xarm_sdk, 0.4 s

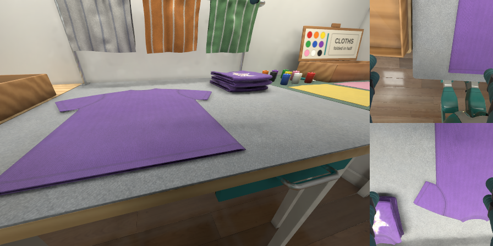R 491 -180 1024, 1 0 -100, 0 100 0, 126, tips 0 -75 146, 12 74 147, -12 74 147. L 441 242 1009, 0 -1 -100, 0 -100 1, 126, tips 0 75 145, 12 -74 147, -12 -74 147. Base. Head -15 28. Camera 181 -24 919, 85 -23 -47, -26 -97 0
right.set_servo_cartesian([491.5, -179.8, 1023.6, 179.7, 0.4, 179.7])
right.set_gripper_position(850)
right.move_thumb(0.0, -74.9, 145.6)
right.move_index(11.5, 73.6, 146.7)
right.move_middle(-11.5, 73.6, 146.7)
left.set_servo_cartesian([441.0, 241.9, 1008.6, 179.6, 0.1, -0.2])
left.set_gripper_position(850)
left.move_thumb(0.0, 75.1, 145.5)
left.move_index(11.5, -74.0, 146.6)
left.move_middle(-11.5, -74.0, 146.6)
base.move(0.0, 0.0, 0.0)
head.move(-15.1, 28.0)

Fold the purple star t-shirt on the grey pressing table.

right.set_servo_cartesian([505.6, -183.7, 1006.0, 179.8, 0.4, 170.1])
right.set_gripper_position(697)
right.move_thumb(0.0, -60.1, 145.5)
right.move_index(11.5, 57.6, 146.7)
right.move_middle(-11.5, 57.6, 146.7)
left.set_servo_cartesian([431.1, 201.2, 992.6, 180.0, -0.1, -10.0])
left.set_gripper_position(693)
left.move_thumb(0.0, 59.9, 145.9)
left.move_index(11.5, -57.0, 147.0)
left.move_middle(-11.5, -57.0, 147.0)
